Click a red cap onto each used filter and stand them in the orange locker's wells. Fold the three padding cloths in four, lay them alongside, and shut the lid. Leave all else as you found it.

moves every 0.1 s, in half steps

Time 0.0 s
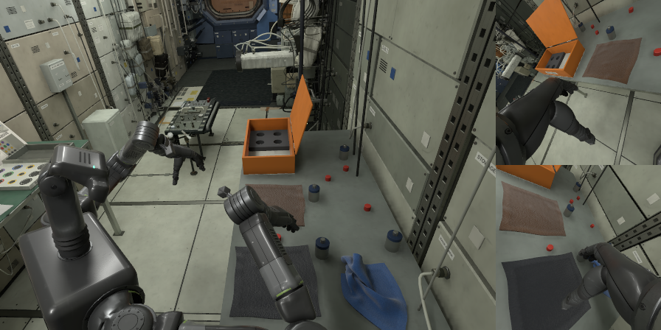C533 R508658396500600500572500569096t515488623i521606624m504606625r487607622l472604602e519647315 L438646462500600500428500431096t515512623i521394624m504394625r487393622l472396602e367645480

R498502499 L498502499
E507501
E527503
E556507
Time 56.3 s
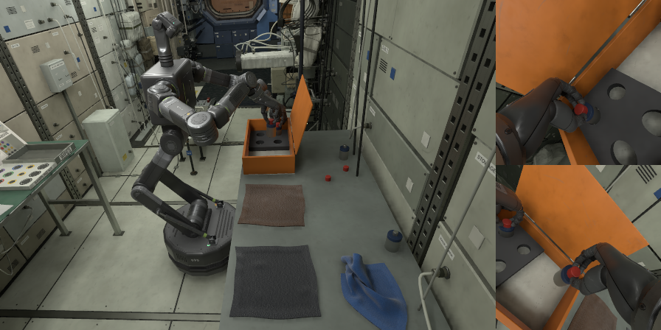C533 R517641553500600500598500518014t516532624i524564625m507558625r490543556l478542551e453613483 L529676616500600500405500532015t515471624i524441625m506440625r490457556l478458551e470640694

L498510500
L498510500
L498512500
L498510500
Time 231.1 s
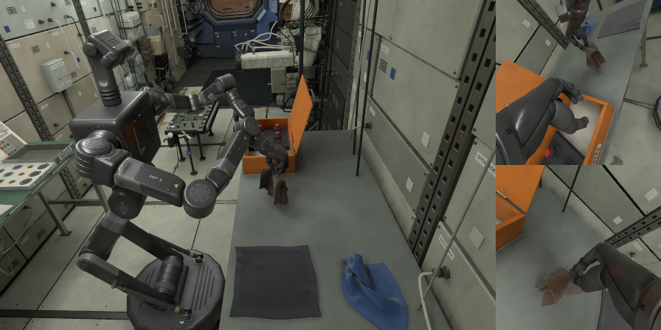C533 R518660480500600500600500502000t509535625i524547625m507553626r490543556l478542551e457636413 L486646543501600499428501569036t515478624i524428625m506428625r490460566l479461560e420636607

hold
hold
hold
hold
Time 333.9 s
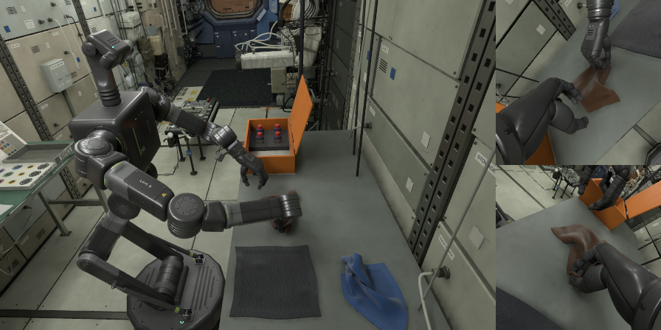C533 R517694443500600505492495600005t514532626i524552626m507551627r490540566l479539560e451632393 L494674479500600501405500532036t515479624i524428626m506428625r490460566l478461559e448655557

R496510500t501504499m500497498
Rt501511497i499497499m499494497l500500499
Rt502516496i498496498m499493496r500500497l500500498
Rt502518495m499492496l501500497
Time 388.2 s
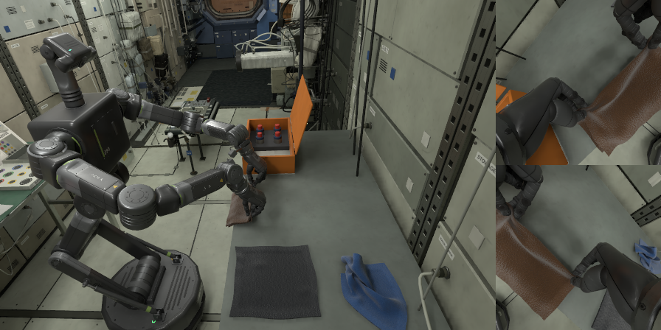C533 R493687454480598501596519518001t513533626i517548625m507549626r490543556l478542551e419625397 L496687500480598501407481531000t516465625i526451625m502450625r490457556l478458551e425641561

R544504497501500508500 L544504497500500506500
R542504497501500508500 L544504497501500508500
R538506498500500506500 L540504497502500506500
R534504498500502504500 L536502498502498504500
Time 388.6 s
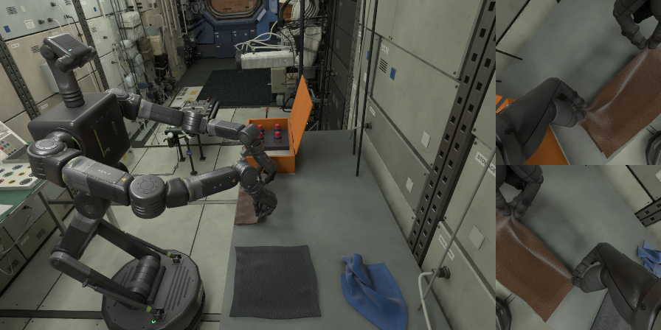C533 R502688453475597502595525519001t513533626i517548625m507549626r490543556l478542551e423625408 L505688500475597502408475531000t516465625i526451625m502450625r490457556l478458551e429636550

R528504498500502504500 L528502498500498504500
R520502499 L518502501
R508502499 L508502501
hold
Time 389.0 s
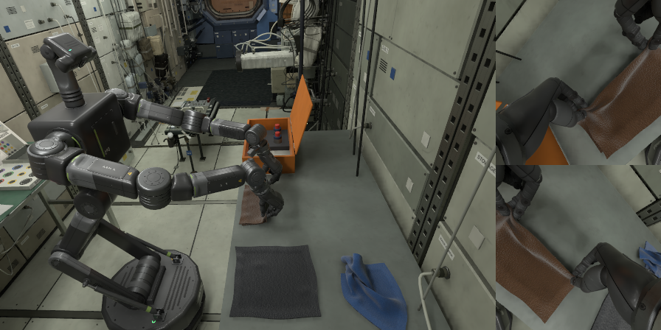C533 R506688453473596502595527518001t513532626i517548625m507549626r490543556l478542551e425625415 L509688499472596501408473530000t516465625i526451625m502451625r490457556l478458551e431632544

hold
hold
hold
hold
L498500500
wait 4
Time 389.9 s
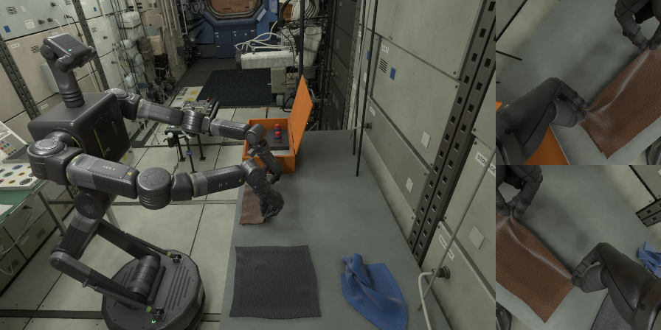C533 R506688453473596502595526518001t513532626i517548625m507549626r490543556l478542551e425625415 L509688499473596501408474530000t516465625i526451625m502451625r490457556l478458551e431632544

R496500500 L496500500
hold
R496500498
hold
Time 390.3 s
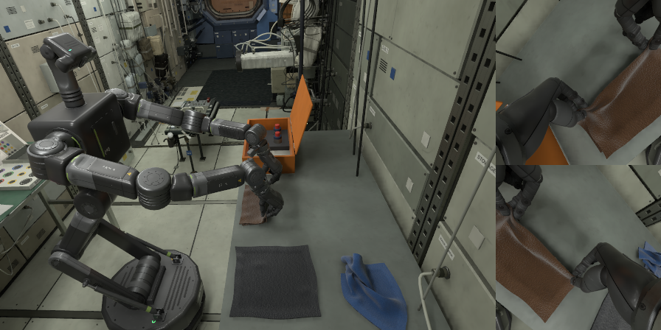C533 R506688453473596502595526518001t513532626i517548625m507549626r490543556l478542551e425625415 L509688499473596501408474530000t516465625i526451625m502451625r490457556l478458551e431633544

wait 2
Rt504526491i503489496m498491494r500500501l500500501 Lt501478491i495509496m503508495r500500501
R498502500t503511496i505499499m500504498r500499504 Lt500493497i498498500m504496499r500501502l501501503
Rt501493498i504516501m500520500r500498508l501498505 Lt499510499i498482500m504481500r500502505l501502507
Rt500487499i501525501m500523500r500499506l501497508 Lt498516500i500479500m501479500r500502508l500502505
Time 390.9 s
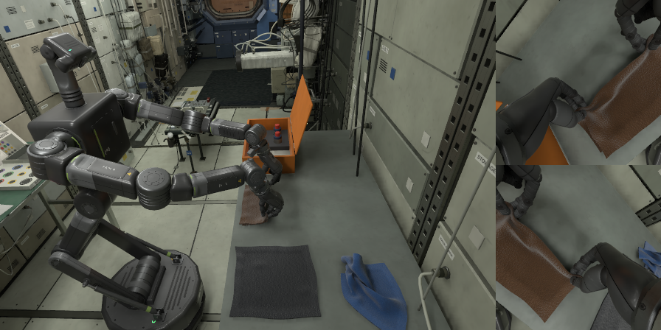C533 R506688453473596502595526518005t515534624i523552625m507556625r490541560l478541552e425625415 L509688499473596501408474530005t516465624i525445626m505444625r490458558l479460554e431633544

Rt500484499i500525499m499520499 Lt498519500i500479499m502478500
Rt500490500i500514499m499509499r500500502 Lt499510500i499488499m501490500r500501505l500500502
R498500500t500497500i500504500r500500502 Lt500503500i499496500m501497500r500500502
Li499500500
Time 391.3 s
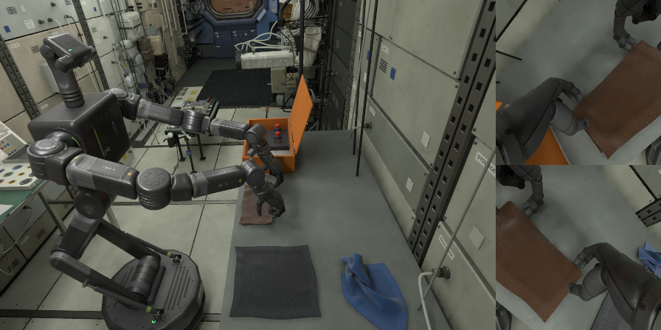C533 R506689453473596502595526518041t515519624i523575625m506575625r490541565l479539559e425625415 L509688499473596501408474530041t515481624i524425625m506425625r490460566l478460558e431633544

Rr500500502 L500502500l501500501
R500500502r500499501
R502502500 L502502498
R502502500
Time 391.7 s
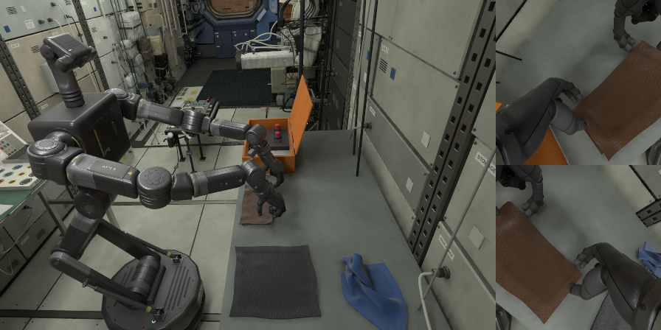C533 R507689453473596502595526518040t515519624i523575626m506575625r490540566l479539559e425625416 L510689499473596501408474530040t515481624i524426625m506425625r490460566l479460559e431632543

R502502500 L500502500
R500502500 L500502502
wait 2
L498500500
hold
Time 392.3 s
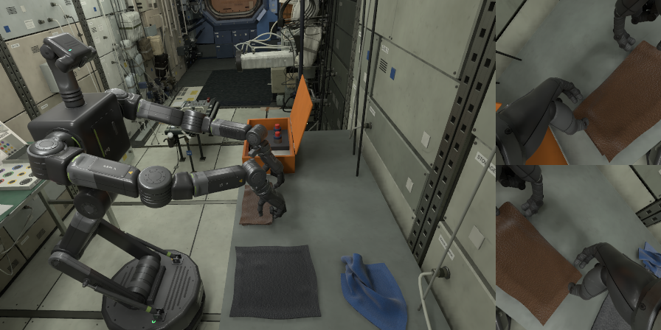C533 R507689453473596502595526518040t515519624i523575626m506575625r490540566l479539559e425625417 L510689499473596501408474530040t515481624i524426625m506425625r490460566l479460559e431632542

hold
R496490500 L496490500
R492476501 L492476502
R490460501 L488460505
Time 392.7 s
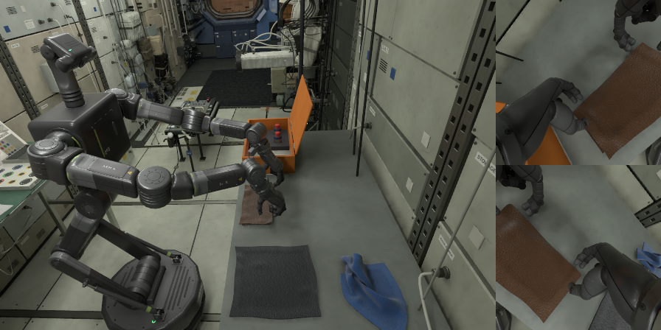C533 R507686453473596502595526518040t515519624i523575626m506575625r490540566l479539559e425624416 L510686499473596502408474530040t515481624i524426625m506425625r490460566l479460559e431631543

R486452501500498500500 L484450505500502500500
R484454505500490498500 L477446509500504498500
R483466509502482494500 L467448516500506496500
R483476509503474492500e494490470 L459454525498514492500
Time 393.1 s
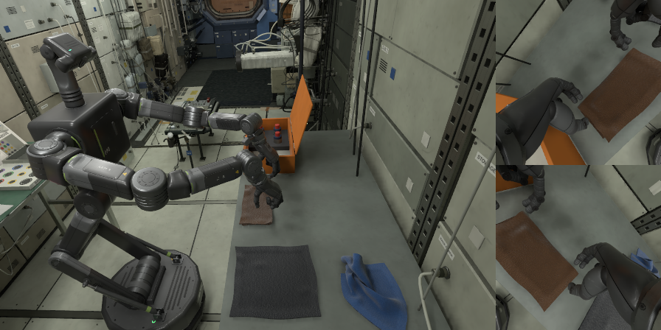C533 R504678454476597500594524526040t515519624i523575626m506575625r490540566l479539559e425621410 L505675502475597502409476533040t515481624i524426625m506425625r490460566l479460559e431631552

R485484509505468490500 L454458527495522486500
R487490509505466488500 L448462531495524484500e473510588
R487494511505466486500 L444462534495524484500
R485494511503466486500 L444462534495524484500
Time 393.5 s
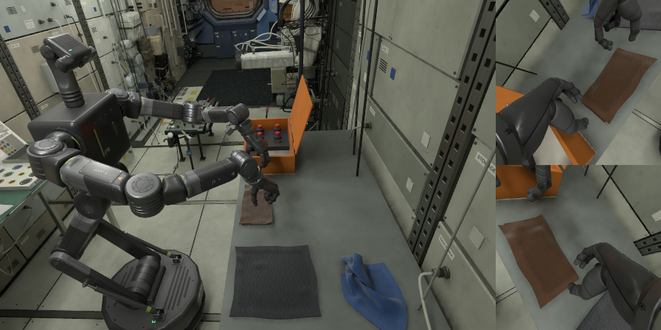C533 R502676456484599498587515547040t515519624i523575626m506575625r490540566l479539559e423621404 L496667508487599502413487548040t515481624i524426625m506425625r490460566l479460559e426634569

R485494509503466488500 L444462532495524484500
R485496511505466488500 L448464529495522486500
R485496511505466488500 L454468529497520488500
R487496513505466488500 L463476522497514490500
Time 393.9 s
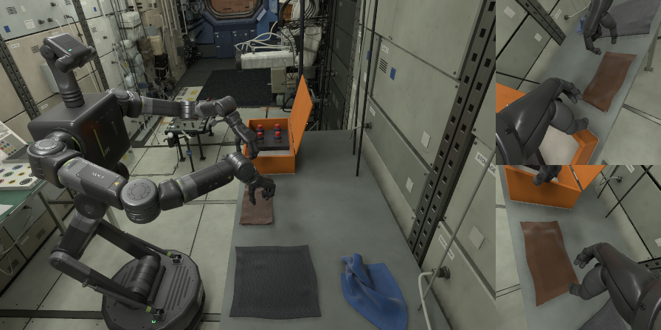C533 R500674458493600498574506567040t515519624i523575626m506575625r490540566l479539559e421624400 L486660514497600501420497560040t515481624i524426625m506425625r490460566l479460559e419635582

R487498515503466488500 L475482516498510492500
R487502517503466490500 L484492507
R487500519504464494500
R487502523502464498500
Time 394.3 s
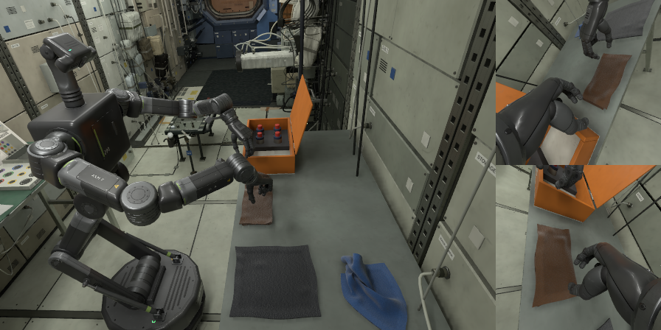C533 R498674462499600500556501583040t515519624i523575626m506575625r490540566l479539559e420626400 L484658515500600500422500562040t515481624i524426625m506425625r490460566l479460559e416635586

R488502525502464500500
R488504529500462500500e514494535
R488504531500462500500e517492541 L498500500
R490504531500464500500e515492547
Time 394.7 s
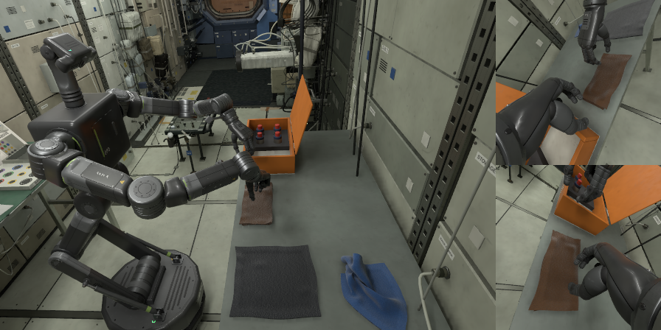C533 R496675467499600500534500594040t515519624i523575626m506575625r490540566l479539559e422626406 L484658515500600500422500562040t515481624i524426625m506425625r490460566l479460559e416635586

R490506531500464500500e515494551
R490506529500466500500
R490506525500470500500
R491502519500476500500
